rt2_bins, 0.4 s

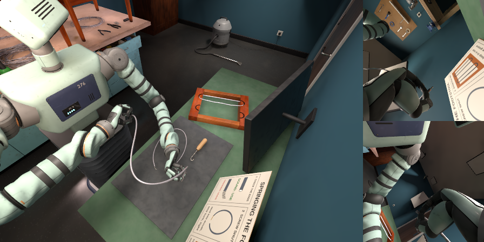R 313 81 345, 17 77 -62, -33 63 70, 0, tips 15 31 92, 16 42 92, 5 38 53. L 590 29 211, 99 -16 0, 14 90 -42, 0, tips 16 -31 90, 16 -42 91, 6 -38 52. Base. Camera 725 -188 834, -37 54 -76, 82 57 1

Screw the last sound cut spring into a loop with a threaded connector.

0 153 121 125 129 128 98 255 129 131 125 129 126 124 128 128 128 128 128 128 128 128 128 255 128 128 128 128 128 128 128 128 128 128 128 128
